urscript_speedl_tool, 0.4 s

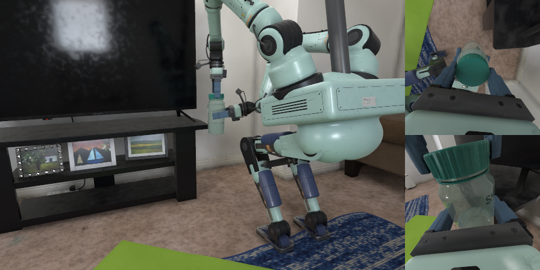R 57 194 1226, -99 17 2, 2 0 100, 85. L 64 99 1225, 0 100 -1, -7 1 100, 71. Camera 670, 0 23 97, 100 1 0

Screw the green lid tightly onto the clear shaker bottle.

speedl(in_tool([0.000, 0.000, 0.000, 0.00, 0.00, 0.00]), a=5) # right
rq_move(52) # right
speedl(in_tool([0.001, -0.001, 0.001, 0.00, -0.02, 0.20]), a=5) # left
rq_move(90) # left
